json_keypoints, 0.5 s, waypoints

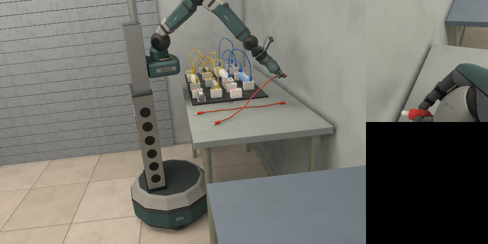R 615 -387 967, 71 20 -67, -11 -91 -39, 2, tips 15 36 124, 17 60 125, 7 45 63. Base. Camera -178 -1699 1371, 17 91 -39, 97 -22 -10
{"arm": {"points": [529.6, -411.0, 1047.6, 616.5, -377.2, 971.2, 614.1, -397.0, 962.8], "thumb": [14.9, 36.0, 123.7], "index": [17.1, 59.9, 125.0], "middle": [6.6, 45.3, 62.9]}, "base": [0.0, 0.0, 0.000]}

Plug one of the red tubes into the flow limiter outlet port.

{"arm": {"points": [601.5, -331.0, 1105.9, 658.7, -271.3, 1018.3, 650.9, -285.1, 1006.1], "thumb": [17.0, 48.7, 119.7], "index": [18.6, 46.0, 119.9], "middle": [6.6, 45.5, 62.9]}}
